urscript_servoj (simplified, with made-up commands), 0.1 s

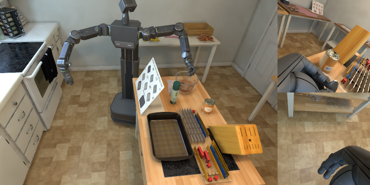R joints 95 42 -127 55 -60 62 124, 570 -393 951, -27 -44 -85, 43 74 -52, 30, tips 13 18 105, 20 60 105, 5 61 105, -8 34 55, -18 33 50. L joints 58 114 -90 99 127 7 54, 407 641 1090, 85 -32 -42, -28 -95 14, 0, tips 14 -33 104, 19 -42 105, 4 -40 104, -9 -36 47, -18 -36 43. Torso joints 801. Base. Camera 1678 447 1894, -75 -14 -64, -20 98 3
right: servoj([1.6548, 0.7289, -2.2228, 0.9525, -1.0450, 1.0878, 2.1681])
right: rq_move(161)
right: set_thumb([0.013, 0.018, 0.105])
right: set_index([0.020, 0.060, 0.105])
right: set_middle([0.005, 0.061, 0.105])
right: set_ring([-0.008, 0.034, 0.055])
right: set_little([-0.018, 0.033, 0.050])
left: servoj([1.0087, 1.9840, -1.5639, 1.7310, 2.2236, 0.1156, 0.9501])
left: rq_move(255)
left: set_thumb([0.014, -0.033, 0.104])
left: set_index([0.019, -0.042, 0.105])
left: set_middle([0.004, -0.040, 0.104])
left: set_ring([-0.009, -0.036, 0.047])
left: set_little([-0.018, -0.036, 0.043])
set_torso([0.801])
set_base([0.000, 0.000, 0.0000])

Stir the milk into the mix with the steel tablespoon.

right: servoj([1.6521, 0.7245, -2.2218, 0.9459, -1.0437, 1.0894, 2.1663])
right: rq_move(160)
right: set_middle([0.005, 0.060, 0.106])
right: set_ring([-0.008, 0.033, 0.055])
left: servoj([0.8643, 2.0581, -1.5155, 1.8926, 2.3077, 0.2440, 0.9055])
left: set_thumb([0.015, -0.068, 0.082])
left: set_index([0.013, -0.018, 0.089])
left: set_middle([0.004, -0.031, 0.098])
left: set_ring([-0.009, -0.036, 0.046])
set_base([0.000, 0.000, 0.0003])
